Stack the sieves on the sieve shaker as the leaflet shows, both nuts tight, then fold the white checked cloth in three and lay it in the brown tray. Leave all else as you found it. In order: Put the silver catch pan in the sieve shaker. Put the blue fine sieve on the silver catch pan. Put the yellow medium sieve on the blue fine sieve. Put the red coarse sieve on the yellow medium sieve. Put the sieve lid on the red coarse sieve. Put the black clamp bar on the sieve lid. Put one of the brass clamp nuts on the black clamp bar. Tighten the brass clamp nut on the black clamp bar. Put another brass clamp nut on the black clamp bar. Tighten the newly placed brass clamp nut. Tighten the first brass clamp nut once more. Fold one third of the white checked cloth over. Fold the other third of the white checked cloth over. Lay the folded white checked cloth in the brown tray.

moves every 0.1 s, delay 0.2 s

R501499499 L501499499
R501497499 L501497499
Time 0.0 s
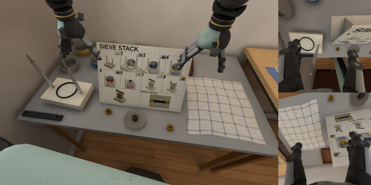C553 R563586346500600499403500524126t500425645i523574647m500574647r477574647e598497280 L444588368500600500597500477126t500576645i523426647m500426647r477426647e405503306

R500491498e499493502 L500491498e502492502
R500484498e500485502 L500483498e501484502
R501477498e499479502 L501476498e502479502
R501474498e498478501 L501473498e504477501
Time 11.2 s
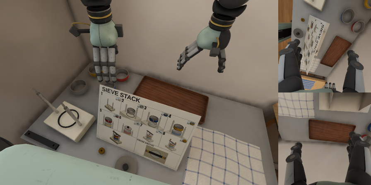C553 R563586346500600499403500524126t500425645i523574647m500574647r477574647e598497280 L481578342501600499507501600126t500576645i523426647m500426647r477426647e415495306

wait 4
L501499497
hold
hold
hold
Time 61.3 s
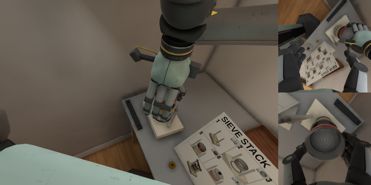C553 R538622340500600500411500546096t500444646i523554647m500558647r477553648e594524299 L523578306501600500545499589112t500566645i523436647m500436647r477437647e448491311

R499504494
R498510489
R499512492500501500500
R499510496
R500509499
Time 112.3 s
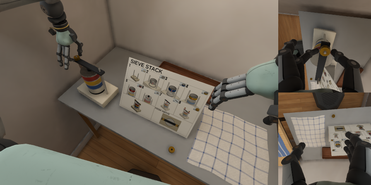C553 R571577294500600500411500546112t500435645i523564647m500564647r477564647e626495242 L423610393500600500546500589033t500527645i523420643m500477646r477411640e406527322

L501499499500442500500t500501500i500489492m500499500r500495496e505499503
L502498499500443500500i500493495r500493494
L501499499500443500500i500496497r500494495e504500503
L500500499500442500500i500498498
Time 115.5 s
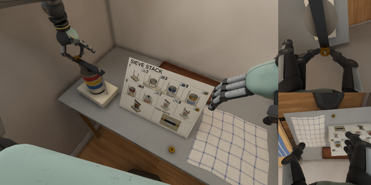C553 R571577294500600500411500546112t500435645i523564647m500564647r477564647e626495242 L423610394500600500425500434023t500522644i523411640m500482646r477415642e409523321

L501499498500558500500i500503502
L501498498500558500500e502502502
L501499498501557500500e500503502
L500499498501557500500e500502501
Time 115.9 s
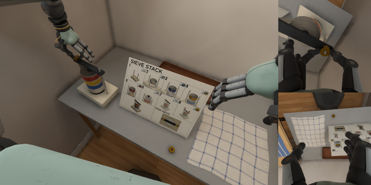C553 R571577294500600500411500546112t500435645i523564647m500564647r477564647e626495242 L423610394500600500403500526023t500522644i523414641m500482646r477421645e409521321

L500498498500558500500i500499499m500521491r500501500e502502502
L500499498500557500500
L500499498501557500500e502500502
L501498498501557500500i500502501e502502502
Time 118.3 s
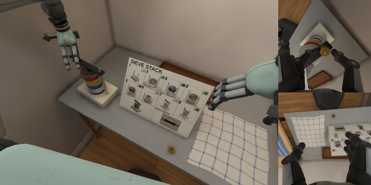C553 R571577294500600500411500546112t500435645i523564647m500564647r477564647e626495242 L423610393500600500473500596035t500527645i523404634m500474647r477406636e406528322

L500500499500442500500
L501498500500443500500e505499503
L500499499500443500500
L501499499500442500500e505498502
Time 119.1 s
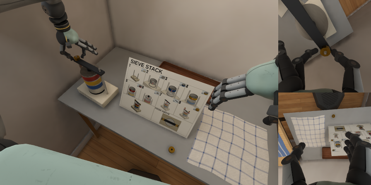C553 R571577294500600500411500546112t500435645i523564647m500564647r477564647e626495242 L423610394500600500410500457035t500527645i523398629m500474647r477398629e407528322

L500499498500442500500
L500498499500443500500e502501501
L499500498500442500500t500499500m500502500e502501502
L500499498500442500500t500495500m500505500
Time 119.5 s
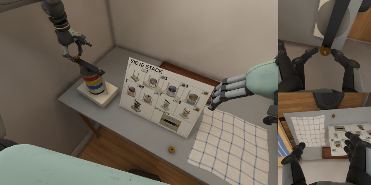C553 R571577294500600500411500546112t500435645i523564647m500564647r477564647e626495242 L423610394500600500474500403035t500527645i523398629m500474647r477398629e407528322

L500499498500446500500m500505500
L500499499500466500500m500505500
L500499499500489500500t500499500m500502500
Lt500495498i500502501m500508497r500502502
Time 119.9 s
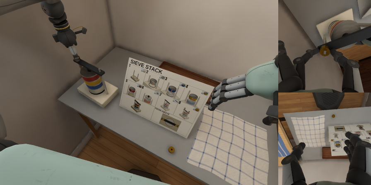C553 R571577294500600500411500546112t500435645i523564647m500564647r477564647e626496242 L422610394500600500556500417029t500525645i523398629m500478647r477398629e406530323

Lt500489497i500506505m500516494r500506505
L501499499501504500500t500486495i500506505m500520492
L501499499501524500500i500506505r500506505e504495501
L501498499500546500500t500485495i500506505m500520492r500506505
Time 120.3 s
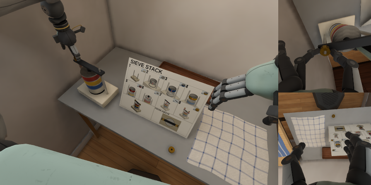C553 R571577294500600500411500546112t500435645i523564647m500564647r477564647e626496242 L422611394500600500564500423025t500524645i523400631m500481646r477400631e406530323

L502498499500555500500t500485495i500507505m500521492r500507505
L502499499500557500500t500484495i500507504m500522491r500507505e506492500
L502498498501558500500i500507504r500506504
L502498498501559500500i500507504r500506504
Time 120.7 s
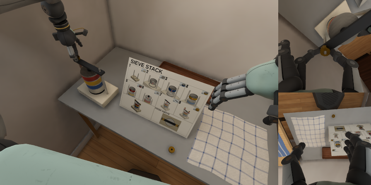C553 R571577294500600500411500546112t500435645i523564647m500564647r477564647e626495242 L423610394500600500513500401023t500523644i523407637m500482646r477407637e407528323

L502499498500558500500i500507504e507491500
L502499498500557500500i500507504
L502499498500557500500
L501498498500557500500i500504502e504498501
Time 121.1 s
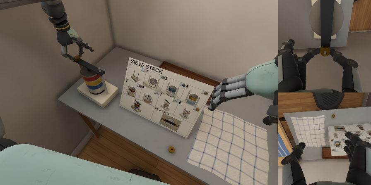C553 R571577294500600500411500546112t500435645i523564647m500564647r477564647e626495242 L423610394500600500432500427023t500523645i523416642m500482646r477414642e409524322

L501498497501558500500e500502501
L501499497501558500500
L501498497500558500500e503500502
L501498498500557500500e502504503
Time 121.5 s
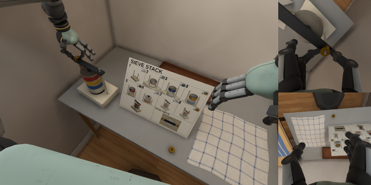C553 R571577294500600500411500546112t500435645i523564647m500564647r477564647e626496242 L423610394500600500400500493023t500523645i523421645m500482646r477415642e409522321

L500499498500558500500
L500499498501557500500e502500501
L500498498501558500500e501502502
L500499498500556500500
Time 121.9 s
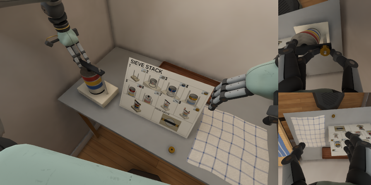C553 R571577294500600500411500546112t500435645i523564647m500564647r477564647e626495242 L423610393500600500438500579023t500523645i523422645m500482646r477415643e409522321

L500499498500557500500t500485495m500521492e503501502
L500498498501558500500
L500499499501557500500e502502502
L500499499501557500500
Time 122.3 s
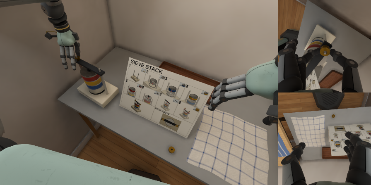C553 R571577294500600500411500546112t500435645i523564647m500564647r477564647e626495242 L423611393500600500521500598023t500523645i523422645m500482646r477415643e409522321

L500499499500557500500t500486495m500520492e504501502
L500498499500557501500t500490497m500515495e503503503
L501499499501558500500t500496499m500505498
L501499499501550500500t500501500m500500499
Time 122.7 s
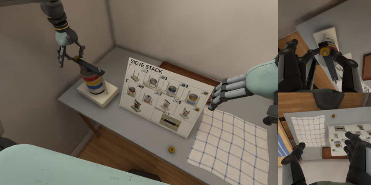C553 R571577294500600500411500546112t500435645i523564647m500564647r477564647e626495242 L422610394500600500588500548023t500522645i523422645m500481646r477415643e409521321

L500498499500510500500m500500499e501506502
L500499499500466500500t500501500m500501500
L500500498500446500500t500501500m500501500
L500499498500443500500t500503500m500498500e499508503
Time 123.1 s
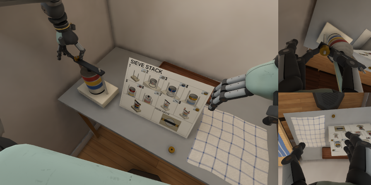C553 R571577294500600500411500546112t500435645i523564647m500564647r477564647e626496242 L422610394500600500600500493027t500524645i523422645m500479646r477415643e409522321

L500499497500443500500t500505500m500496500
L501499497500443500500
L502499498500442499500t500502500i500488494r500491494
L501499499500442500500i500486492m500498500r500487491e503504503
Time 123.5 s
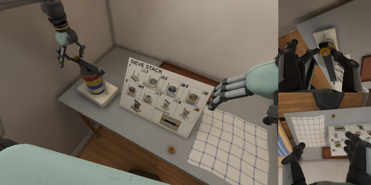C553 R571577294500600500411500546112t500435645i523564647m500564647r477564647e626495242 L422611394500600500572500569031t500526645i523422645m500477646r477415643e407526322

L501499499499442500500t500499500i500486492r500488491e506497502
L502498498499442500500i500489492r500493494
L501498499500442500500i500490492r500494494e503500502
L500499499500442500500i500492493r500495495
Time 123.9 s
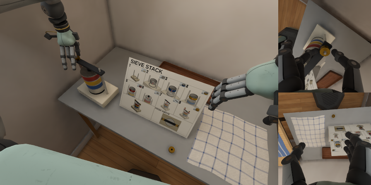C553 R571577294500600500411500546112t500435645i523564647m500564647r477564647e626495242 L423611393500600500493500600036t500528645i523409638m500474647r477405635e407527322

L501499499500443500500r500496497e503501502
L501500499500444500500r500498499e504499502
L501499499500444500500r500499500e504499502
L501499499500442500500e504501503
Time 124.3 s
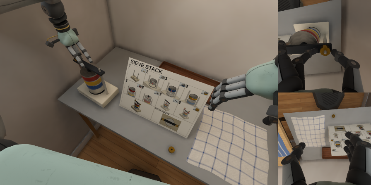C553 R571577294500600500411500546112t500435645i523564647m500564647r477564647e626496242 L423611394500600500419500558036t500528645i523399630m500474647r477398630e406528322

L500498499500442500500e504501503
L500499499500441500500e504501503
L500499499500442500500e503501502
L500499499500443500500r500499499e503501502
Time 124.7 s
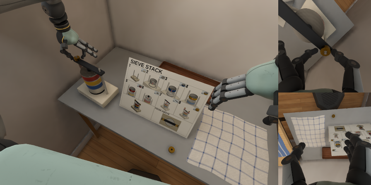C553 R571577294500600500411500546112t500435645i523564647m500564647r477564647e626495242 L423610394500600500403500477036t500528645i523398629m500474647r477398630e407528322

L500499499500444500500e503501502
L500499499500442500500e503501502
L500499498500442500500e502500501
L500499498500443500500t500498500m500502500e502501501
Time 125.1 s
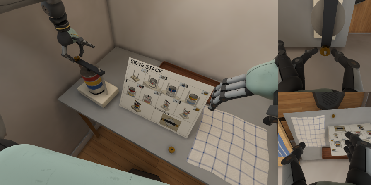C553 R571577294500600500411500546112t500435645i523564647m500564647r477564647e626495242 L423611394500600500455500411036t500528645i523398629m500474647r477398630e407528323

L499498498500442500500t500495500m500505500
L499499498500446500500t500495500m500505500
L499499498500467500500t500495500m500505500
L500499499500488500500t500498499m500502499
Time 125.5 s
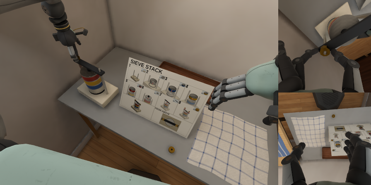C553 R571577294500600500411500546112t500435645i523564647m500564647r477564647e626495242 L423610394500600500540500408033t500526645i523398629m500476647r477399630e407529323

Lt500493498i500502502m500509497r500501500
Lt500487495i500505504m500518493r500504503
L501499499501504500500t500484494i500506505m500521491r500506505e503496501
L501499499501524500500t500486495i500506505m500518493r500505504
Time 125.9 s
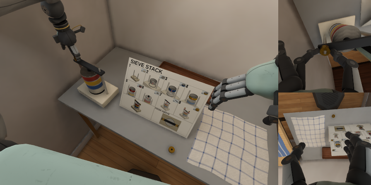C553 R571577294500600500411500546112t500435645i523564647m500564647r477564647e626495242 L422610394500600500565500424027t500524645i523398630m500480646r477399631e406530323

L502498499500546500500i500506505m500518493r500504503
L502498500500556500500t500487496i500507505m500517494r500503502
L502498499500558500500i500507504r500503502e506491500
L502498499501558500500i500507504
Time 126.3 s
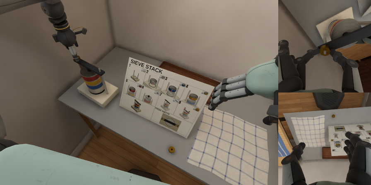C553 R571577294500600500411500546112t500435645i523564647m500564647r477564647e626495242 L422611394500600500545500411024t500523644i523404635m500481646r477407637e407528323

L503498498501558500500i500507504m500516494
L503498498500558500500t500488496i500507504r500499499e508490500
L502499498500558500500i500507504
L502498498500558500500i500506503e505496501
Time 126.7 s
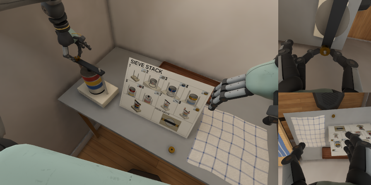C553 R571577294500600500411500546112t500435645i523564647m500564647r477564647e626495242 L423611394500600501451500413024t500523645i523414641m500481646r477413641e408525322

L502498497500558500500e502502502
L502499497500557500500
L502499497500558500500e503501502
L501498497500557500500
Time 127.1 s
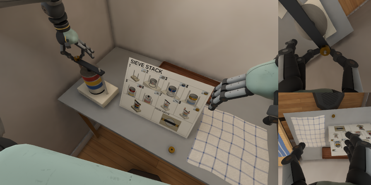C553 R571577294500600500411500546112t500435645i523564647m500564647r477564647e626495242 L423611394500600500402500481024t500523645i523421645m500481646r477416643e409522321

L501499497500555500500e501501500
L501499497501545500500
L500498497500534500500e500505502
L500498497500527500500
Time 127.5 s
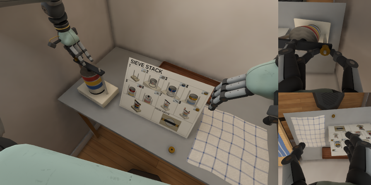C553 R571577294500600500411500546112t500435645i523564647m500564647r477564647e626495242 L423611394500600500421500561024t500523645i523421645m500481646r477416643e409522321

L500499497500526500500
L500498498500527500500t500490497i500501500m500513496e503501502
L500498498500526501500t500491498m500511497
L500499498501527500500t500490497m500513496
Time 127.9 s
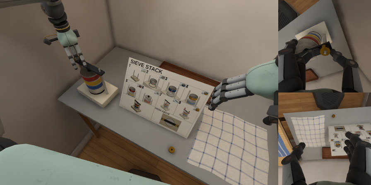C553 R571577294500600500411500546112t500435645i523564647m500564647r477564647e626495242 L423611393500600500452500588024t500523645i523421645m500481646r477416643e408522321

L500499498501527500500t500491498m500511497e501501501
L499499498500526500500m500511496
L499499498500526500500
L500499498500527500500m500511496
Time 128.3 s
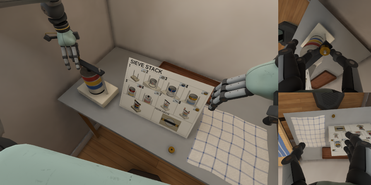C553 R571577294500600500411500546112t500435645i523564647m500564647r477564647e626495242 L423611393500600500496500600024t500523645i523422645m500481646r477416643e408522321

L501499498500527500500e502503502
L501498498500527500500t500490497m500512496
L500499498501525500500t500489496m500514495
L500499498501519500500t500488496m500515495
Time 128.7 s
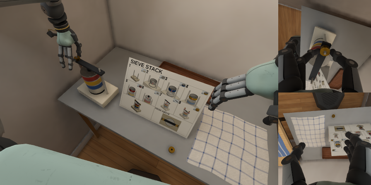C553 R571577294500600500411500546112t500435645i523564647m500564647r477564647e626495242 L422611393500600500531500595024t500523645i523422645m500481646r477416643e409522321

L501498498500492500500
hold
hold
hold
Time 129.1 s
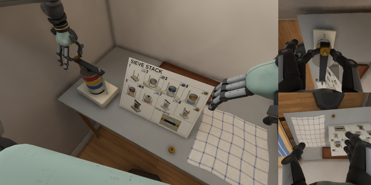C553 R571577294500600500411500546112t500435645i523564647m500564647r477564647e626495242 L422611393500600500551500586023t500522645i523422645m500481646r477416643e408522321

hold
Lt500493498m500509497r500497498
L500497498t500499500m500501500r500499500
Lt500501500m500499500
hold
Lt500501500m500499500
Lr500501501
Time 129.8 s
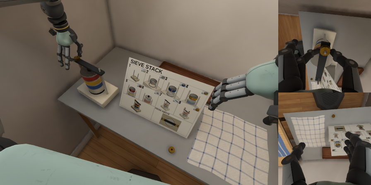C553 R571577294500600500411500546112t500435645i523564647m500564647r477564647e626495242 L422610393500600500547500588026t500524645i523422645m500480646r477416643e408522321

Lt500504499i500495498m500495500r500497498
Lt500509499i500487493m500491500r500490493
Lt500511499i500486492m500488500r500486490
Lt500508500i500487492r500488491
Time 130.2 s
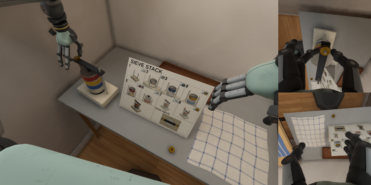C553 R571577294500600500411500546112t500435645i523564647m500564647r477564647e626495242 L422610393500600500546500589031t500526645i523420644m500477646r477415643e408522321

L501499499i500489493r500493495
R504500499 L502496499i500491494r500494495
R517500502 L504484497i500493494r500494495
R532499505 L510474494500499500500
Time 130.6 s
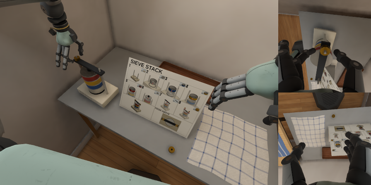C553 R571577294500600500411500546112t500435645i523564647m500564647r477564647e626495242 L423610393500600500546500589050t500535645i523403634m500467646r477403634e408522321

R548499508 L525477487500498500500i500498498
R555500509e514513487 L539487480500496500500i500498498
R548500508e509508488 L549494474500495500500
R533499505e503502492 L554497472500495500500
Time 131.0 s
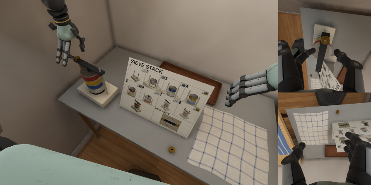C553 R587577298499600500411500546112t500435645i523564647m500564647r477564647e631500239 L430602390500600500544500590051t500535645i523401633m500467646r477398630e409518319

R516499502 L554499471499495500500i500497498
L555500471499495500500e515495506
L554501471500495500500i500496496e518495507
L556501470500495499500e520497508
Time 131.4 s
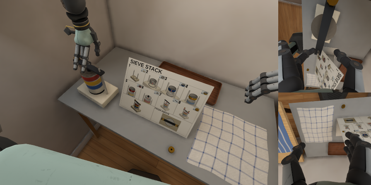C553 R598577300499600500411499546112t500435645i523564647m500564647r477564647e634503234 L450601380499600500538500592051t500535645i523402633m500467646r477398630e409516319

L554504468499494499500e521500510
L552507467499494499500e524501511
L551511465500495499500
L549514464500495500500
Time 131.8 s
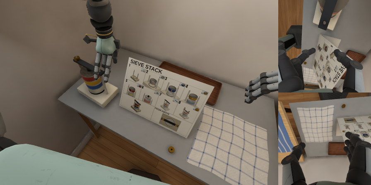C553 R599577300500600500411500546112t500435645i523564647m500564647r477564647e633503234 L477603365499600500529500596051t500535645i523398629m500467646r477398630e417514322

L546519462499494500500
L543522462499494499500
L540525461500494499500e532511511
L536528461500494499500
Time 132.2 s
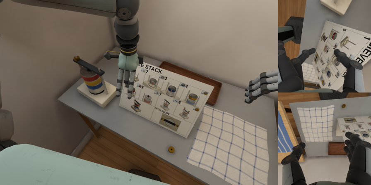C553 R599577300500600500411500546112t500435645i523564647m500564647r477564647e633502234 L496609352499600500523500597051t500535645i523398629m500467646r477398630e429516327

L534531459500495500500
L532533459500495500500
L531534459500495499500
L531535459499495499500
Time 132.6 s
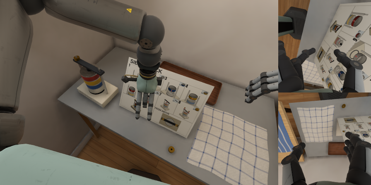C553 R599577300500600500411500546112t500435645i523564647m500564647r477564647e633502234 L515623332499600500514500599051t500535645i523398629m500467646r477398630e444522332

L531534460500494499500e544524502
L531535459500494500500e548525498
L530534460500495500500
L530535459500495500500
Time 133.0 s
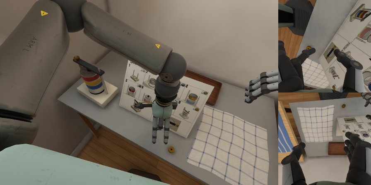C553 R599577300500600500411500546112t500435645i523564647m500564647r477564647e633502234 L528639315500600500505500600051t500535645i523398629m500467646r477398630e463533334

L528533462500495499500
L524532466500496499500
L515528479
L506524489500499500500
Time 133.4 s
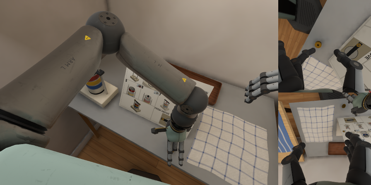C553 R598577300500600500411500546112t500435645i523564647m500564647r477564647e633502235 L542654298499600500497500600051t500535645i523398629m500467646r477398630e483546331

L501513496
hold
L498499499500500499500
hold
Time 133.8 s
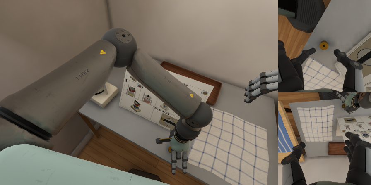C553 R598577300500600500411500546112t500435645i523564647m500564647r477564647e633502235 L545663294499600500496500600051t500535645i523398629m500467646r477398630e491554327

hold
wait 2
R498499500
L498500500
hold
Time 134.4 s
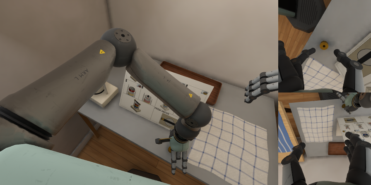C553 R598577300500600500411500546112t500435645i523564647m500564647r477564647e633502235 L545663294500600500496500600051t500535645i523398629m500467646r477398630e490554328

hold
L499500499500499500500
L498505498500492500500t500496500m500503500
L498511497500486500500t500493500m500506500
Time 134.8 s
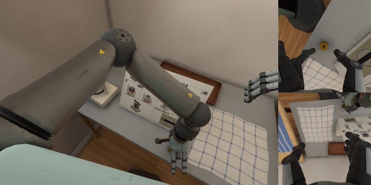C553 R598577300500600500411500546112t500435645i523564647m500564647r477564647e633502235 L545663294500600500496500600051t500535645i523398629m500467646r477398630e490554328

L498518498500487500500t500490500m500509500e502514498
L498520498500492500500t500489500m500511500
L499513499t500498500m500502500
Lt500493498i500503503m500510497r500501501
